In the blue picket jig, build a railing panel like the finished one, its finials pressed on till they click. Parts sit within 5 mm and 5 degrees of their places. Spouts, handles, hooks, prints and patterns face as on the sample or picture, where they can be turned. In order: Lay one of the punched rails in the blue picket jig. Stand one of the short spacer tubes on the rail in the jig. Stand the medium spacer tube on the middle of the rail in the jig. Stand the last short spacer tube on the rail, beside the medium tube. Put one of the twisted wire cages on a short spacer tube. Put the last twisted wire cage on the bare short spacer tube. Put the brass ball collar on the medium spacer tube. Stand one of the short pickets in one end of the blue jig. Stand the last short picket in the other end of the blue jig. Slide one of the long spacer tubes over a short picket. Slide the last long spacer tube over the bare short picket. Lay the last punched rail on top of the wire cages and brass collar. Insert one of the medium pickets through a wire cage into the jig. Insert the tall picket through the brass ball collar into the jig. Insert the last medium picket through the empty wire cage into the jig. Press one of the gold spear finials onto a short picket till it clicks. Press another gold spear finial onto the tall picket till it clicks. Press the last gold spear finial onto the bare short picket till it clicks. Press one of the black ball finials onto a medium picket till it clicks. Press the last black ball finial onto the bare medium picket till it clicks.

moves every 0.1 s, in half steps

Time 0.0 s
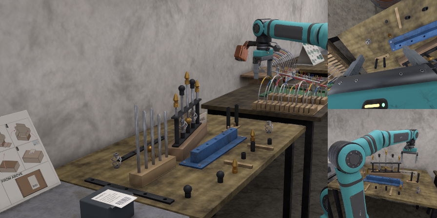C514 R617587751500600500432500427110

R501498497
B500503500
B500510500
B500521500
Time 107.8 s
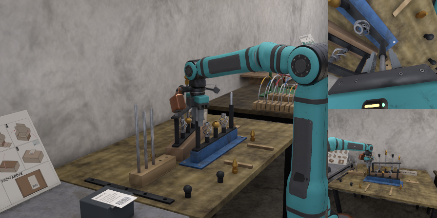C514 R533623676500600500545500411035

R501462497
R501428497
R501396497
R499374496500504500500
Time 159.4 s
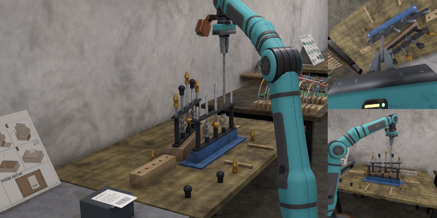C514 R568554730500600500425500433011

hold
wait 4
R498496494
hold
hold
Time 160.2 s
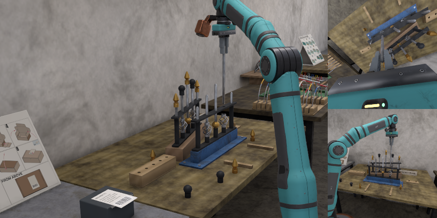C514 R567554730500600500425500433011

hold
hold
R500508496
R500524496
R500538496
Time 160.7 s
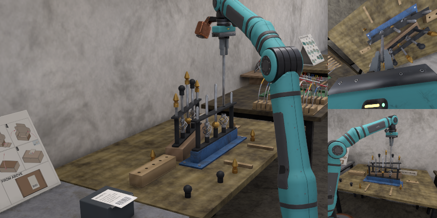C514 R567556729500600500425500433011

R499546496
R500550496
R499552496
R501552497498500501500
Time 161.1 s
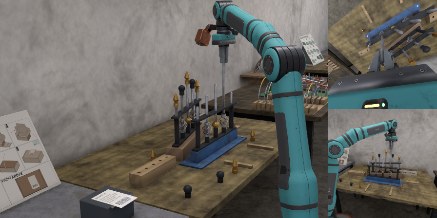C514 R567566729500600500425500433011

R501550497
R501548497
R500548496
R499544496
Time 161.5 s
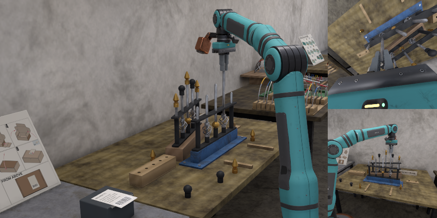C514 R567575729500600499425500434011

R499544496
R499540496
R500536496
R501524497
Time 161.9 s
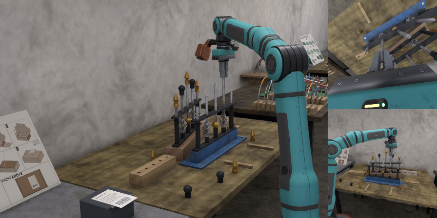C514 R567582729500600499425500433011

R501512497
hold
R500498496
hold
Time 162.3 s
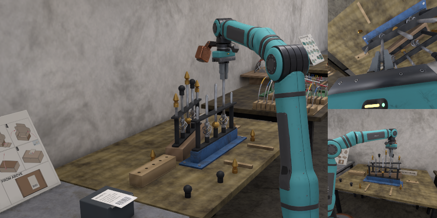C514 R567584729500600499425499434011

hold
hold
R499510498
R499526498
R500536496
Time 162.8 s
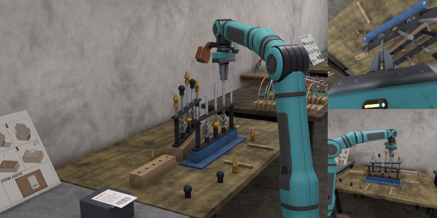C514 R567586729500600499425500433011

R500536496
R500532496
R500534496
R499542496
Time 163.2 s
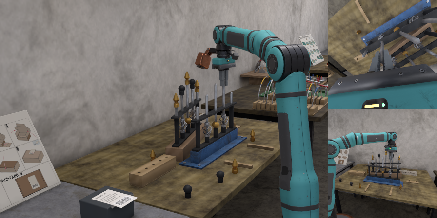C514 R567593729500600500425500433011

R500550496
R501552497
R501546497
R499530498
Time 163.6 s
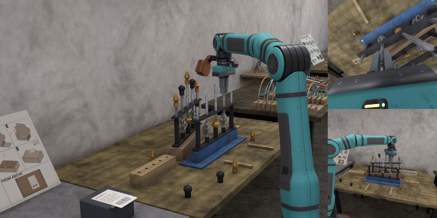C514 R567602729500600500425500433011

R499516496
hold
hold
hold
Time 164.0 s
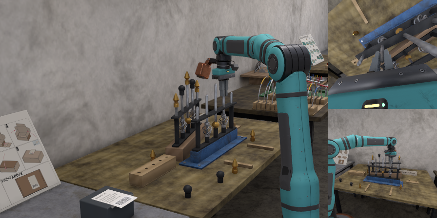C514 R567604729500600500425500433011

R501498497500500500514
hold
hold
hold
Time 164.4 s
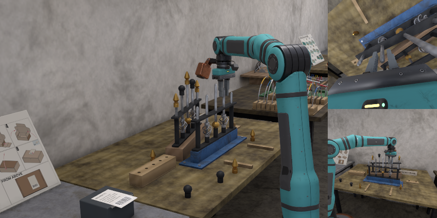C514 R567604729500600500425500433025

R499494498
R499476498
R501452497
R504418499500506500500
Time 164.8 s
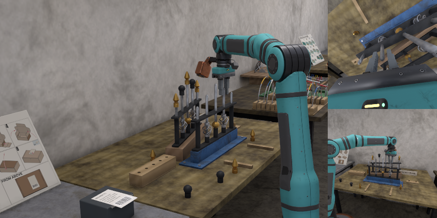C514 R567601729500600500425500433025

R513400501500514500523
R542420514500524500500
R572460525500532500500
R596508535500536500500
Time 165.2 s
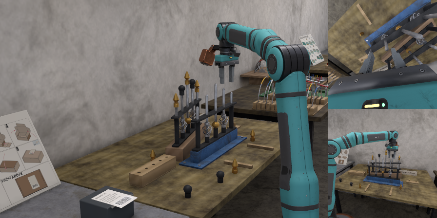C514 R573588731500600500418500442048

R603540539500536500500
R601564537500536500500
R594580536502536499500
R586592533502536499500
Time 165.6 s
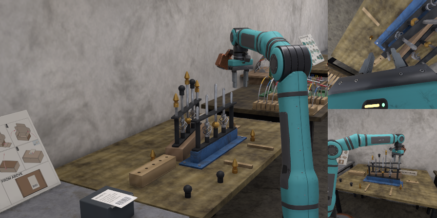C514 R589598738499600499408499461048

R576600528501538497500
R563608522501538497500
R550616517501536497500
R537622513502536499500
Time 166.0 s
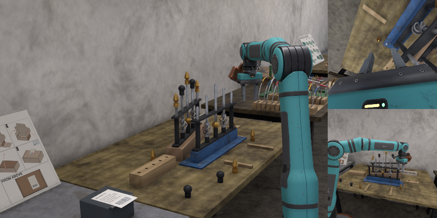C514 R601616743500600500402500482048

R529624508500534500500
R519620503500532500500
R509610501500528500500
R503584497502518499500
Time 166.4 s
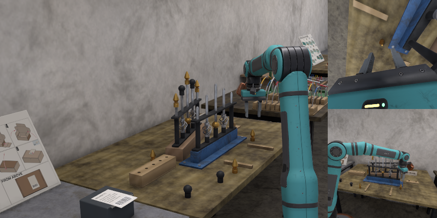C514 R605637745500600499400500501048

R501560497
R501532497
R499516498
hold
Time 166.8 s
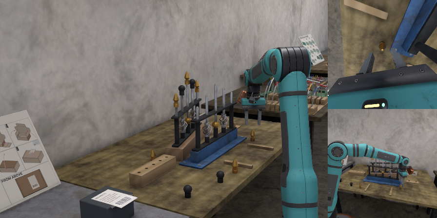C514 R605645745500600500400500505048

hold
hold
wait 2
R499518498
R499540496
